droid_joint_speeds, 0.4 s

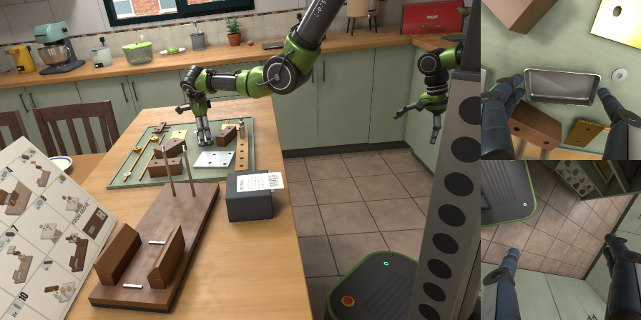R joints 3 -53 126 0 -88 0, 152 -224 856, 42 -2 -91, 91 -4 42, 126, tips 0 -75 146, 12 74 147, -12 74 147. L joints 16 26 62 32 -62 127, 665 331 891, 0 -1 -100, 87 -49 1, 115, tips 0 67 146, 12 -65 147, -12 -65 147. Torso joints 737. Base. Camera -347 909 1386, 72 -51 -47, -63 -77 -11

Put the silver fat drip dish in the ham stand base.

[0.00, 0.00, 0.00, 0.00, 0.00, 0.00, 0.00, 0.000, 0.000, 0.000, 0.000, 0.000, 0.000, 0.000, 0.000, 0.000, 0.00, 0.00, 0.00, 0.00, 0.00, 0.00, 0.29, 0.000, -0.044, 0.004, 0.000, 0.036, 0.004, 0.000, 0.036, 0.004, 0.000, 0.000, 0.000, 0.000]
